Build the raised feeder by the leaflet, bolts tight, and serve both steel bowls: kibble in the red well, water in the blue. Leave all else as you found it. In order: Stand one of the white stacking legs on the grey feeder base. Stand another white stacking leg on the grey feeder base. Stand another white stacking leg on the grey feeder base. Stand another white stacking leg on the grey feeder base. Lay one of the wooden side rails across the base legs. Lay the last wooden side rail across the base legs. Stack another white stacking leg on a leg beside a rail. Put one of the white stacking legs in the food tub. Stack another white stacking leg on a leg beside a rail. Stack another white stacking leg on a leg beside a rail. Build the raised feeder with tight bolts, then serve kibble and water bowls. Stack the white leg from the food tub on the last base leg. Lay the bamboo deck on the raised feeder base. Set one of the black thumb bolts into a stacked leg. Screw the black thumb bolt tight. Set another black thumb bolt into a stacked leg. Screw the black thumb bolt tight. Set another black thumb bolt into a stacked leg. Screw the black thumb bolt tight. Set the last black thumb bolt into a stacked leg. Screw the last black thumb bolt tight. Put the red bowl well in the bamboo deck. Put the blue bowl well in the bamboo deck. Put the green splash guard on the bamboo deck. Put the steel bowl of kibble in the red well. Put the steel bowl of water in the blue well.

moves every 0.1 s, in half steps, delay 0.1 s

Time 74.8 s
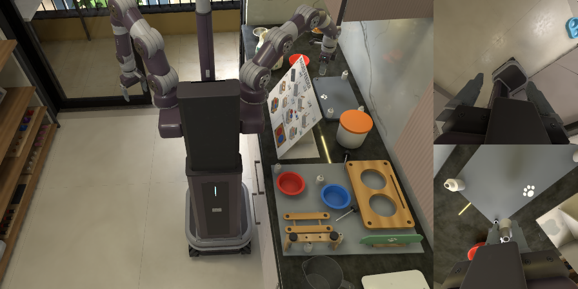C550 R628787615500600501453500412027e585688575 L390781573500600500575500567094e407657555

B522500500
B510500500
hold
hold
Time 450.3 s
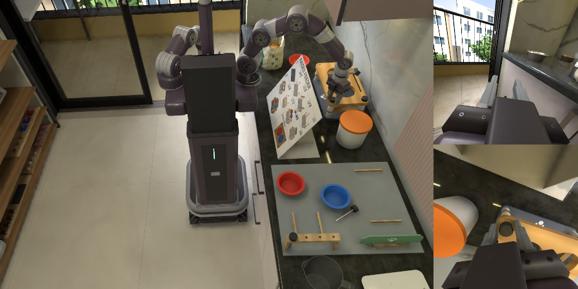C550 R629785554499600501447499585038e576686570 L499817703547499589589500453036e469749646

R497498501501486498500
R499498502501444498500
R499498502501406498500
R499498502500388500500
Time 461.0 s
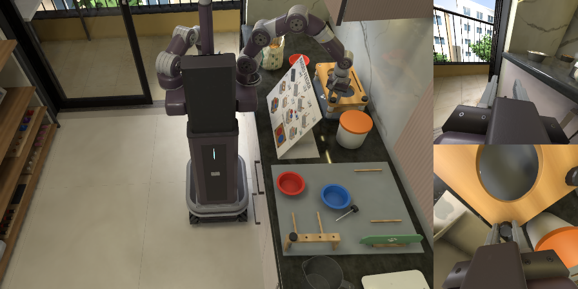C550 R629785555500600500583500444029e575686571 L499817703547499589589500453036e469749646

R496498500503614499500
R496498500503614499500
R495498502503612499500
R495498502504612500500
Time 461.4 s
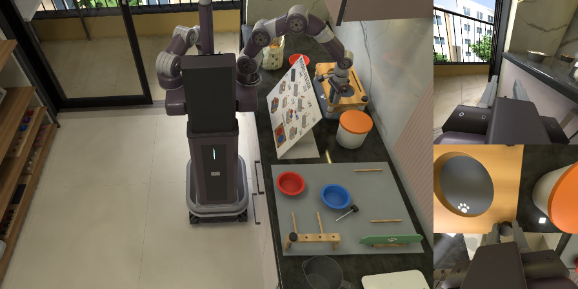C550 R629785555500600500514500401029e575686571 L499817703547499589589500453036e469749646

R495498502504614500500
R496498503504614500500
R496498503504614500500
R496498503504612500500
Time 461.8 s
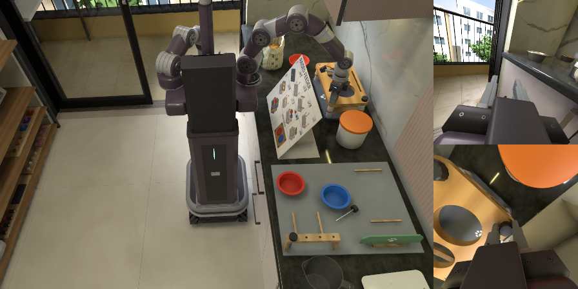C550 R629785554500600499436500423029e575686571 L499817703547499589589500453036e469749646

R496498503505612498500
R496498503504614497500
R496498503504614497500
R498498504503614499500
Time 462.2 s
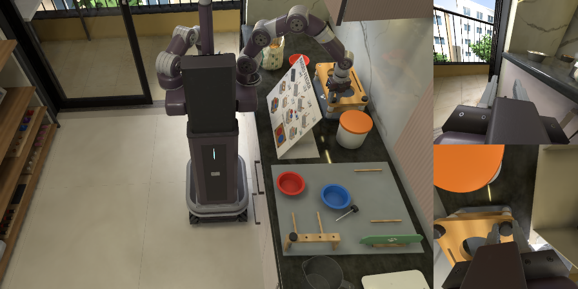C550 R629785554499600500400499494029e576686571 L499817703547499588589500453036e469749646

R498498504503612499500
R498498504501612498500
R498498504501596498500
R498498504501554498500
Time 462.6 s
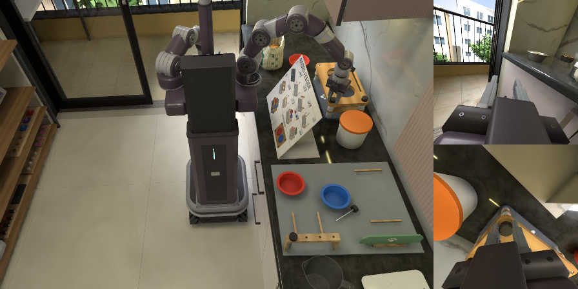C550 R629785554499600501428499570029e576686570 L499817703547499589589500453036e469749646

R498498504501518498500
hold
hold
R497498501500500500500
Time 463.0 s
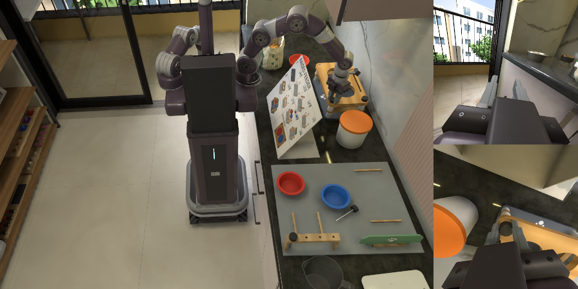C550 R629785554499600501447499585029e576686571 L499817703547499589589500453036e469749646

hold
hold
hold
R497498501500500500500
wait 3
R498498499500500500510
hold
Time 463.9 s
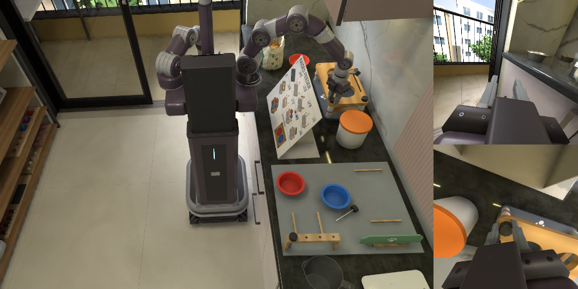C550 R629785554499600501448499585029e576686570 L499817703547499589589500453036e469749646

hold
hold
R498498499501494498500
R499498502501456498500
R498498504501412498500
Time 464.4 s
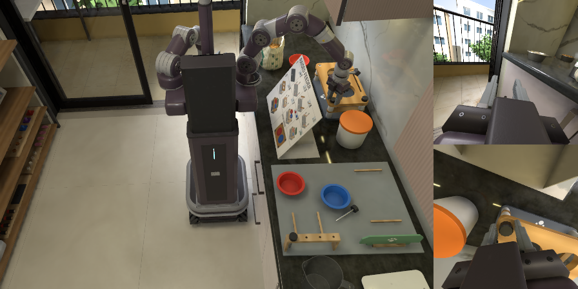C550 R629785554500600501447499585039e576686570 L499817703547499589589500453036e469749646

R499498502500390500500
R498498499498388499500
R498498499498388499500
R498498499500388500500
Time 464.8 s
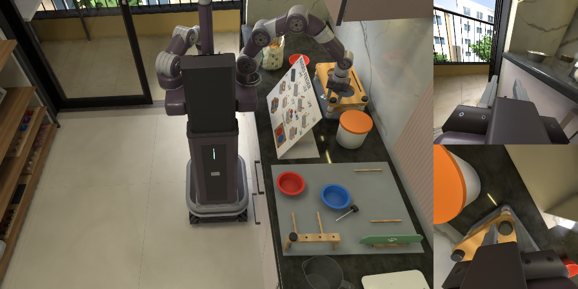C550 R629785555500600501404500529039e575686571 L499817703547499589589500453036e469749646

R498498499500386500500
R498498499500386500500
R497498501500388500500
R498498499500388500500
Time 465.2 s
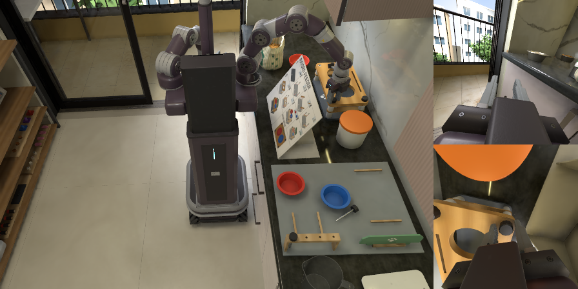C550 R629785555500600501414500449039e575686571 L499817703547499589589500453036e469749646

R498498499498388499500
R498498499499388497500
R497498501500386500500
R496498498500386500500
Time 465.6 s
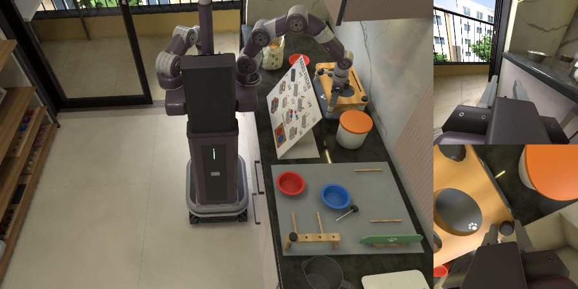C550 R629785555500600501479501402039e575686571 L499817703547499589589500453036e469749646

R498498499498386499500
R498500499498388499500
R498498499498388499500
R498498499498388499500
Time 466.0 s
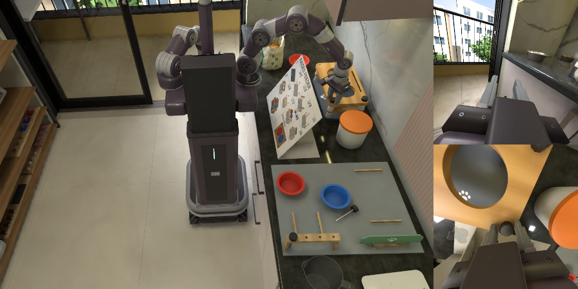C550 R629785555500600501559501419039e575686571 L499817703547499589589500453036e469749646

R498498499498386499500
R498498499500386500500
R498498499500388500500
R498498499499394497500
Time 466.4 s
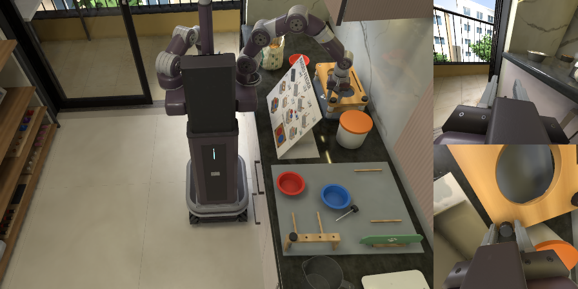C550 R629785555500600501599500489039e576686571 L499817703547499589589500453036e469749646

R497498501499428497500
R496498500
R496498498500496500500
R498498499500500500462
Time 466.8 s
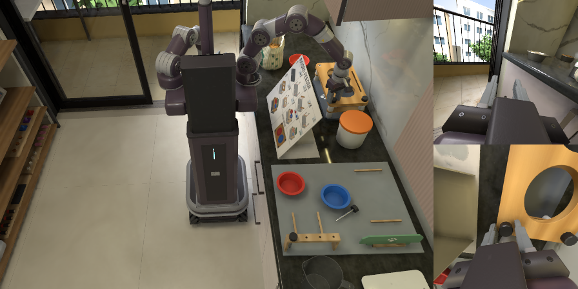C550 R629785555501600501592499540039e575686571 L499817703547499589589500453036e469749646

hold
R498498499
hold
R498498499500506500500
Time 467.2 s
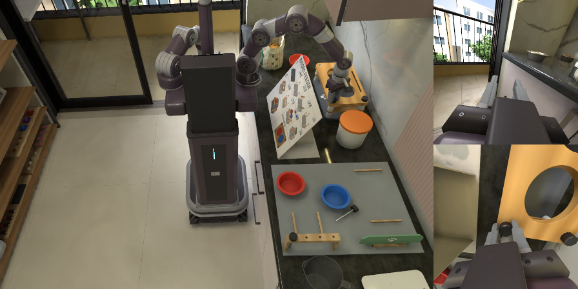C550 R629785555500600501591499540028e575686571 L499817703547499589589500453036e469749646

R498498499500542500500
R498498499502584501500
R498498499502608501500
R498498499502612501500
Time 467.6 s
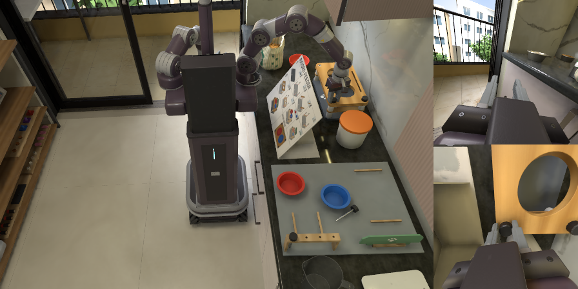C550 R629785555501600501599499511028e575686571 L499817703547499589589500453036e469749646

R496498498502612501500
R496498498502614501500
R496498500504614500500
R496498500504612500500
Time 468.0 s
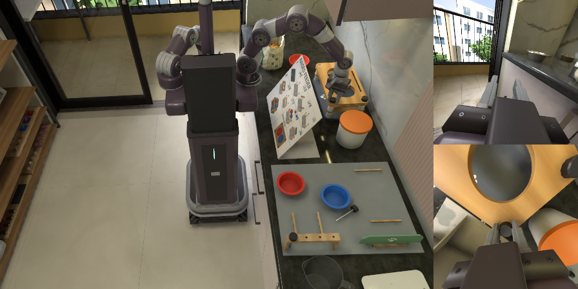C550 R629785555500600500575500434028e575686571 L499817703547499589589500453036e469749646

R496498500504614502500
R493498501504614502500
R495498502504612502500
R495498502504612500500
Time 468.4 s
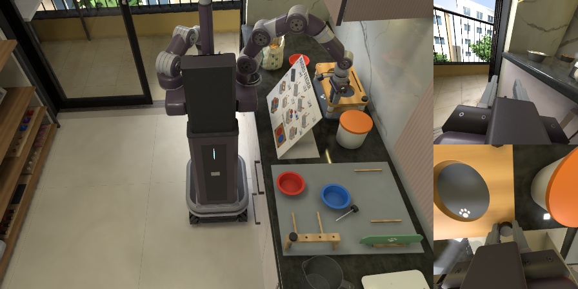C550 R630785554501600500502500400028e575686571 L499817703547499589589500453036e469749646

R495498502504614500500
R494498504504614500500
R494498504504614500500
R496498505504612500500
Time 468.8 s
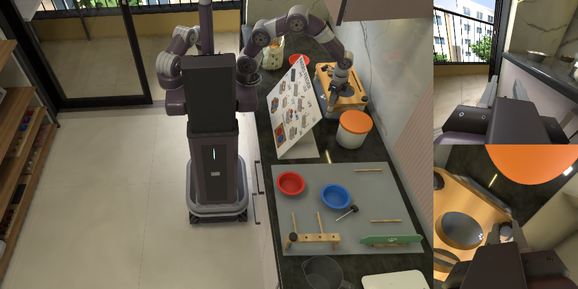C550 R629785554500600499428500431028e575686571 L499817703547499588588500453036e469749646

R496498505505612498500
R496498505504614497500
R497498505504614497500
R497498505504612497500
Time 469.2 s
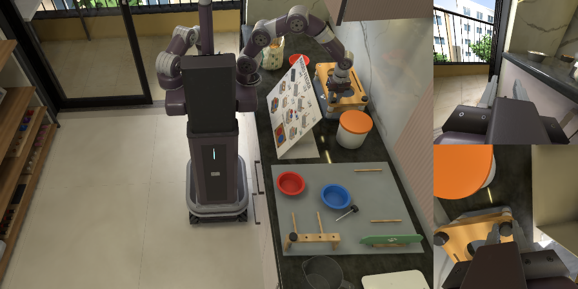C550 R629785554499600500400499507028e576686571 L499817703547499588588500453036e469749646

R497498505504614497500
R500498504503608499500
R500498504501572498500
R500498504501528498500
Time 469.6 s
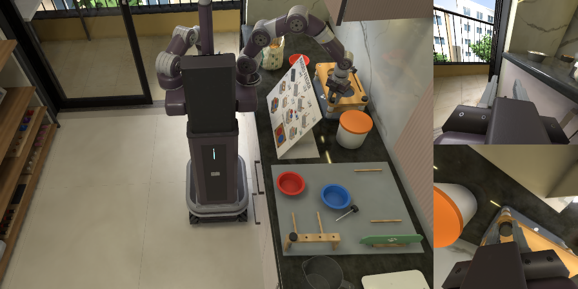C550 R629785554499600501436499577028e576686570 L499817703547499589589500453036e469749646

hold
hold
R497498501500500500500
hold
hold
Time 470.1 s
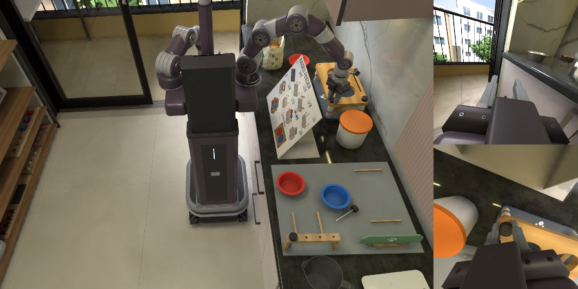C550 R629785554499600500447499585028e576686570 L499817703547499589589500453036e469749646

hold
R498498499500500500500
hold
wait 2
R498498499500500500510
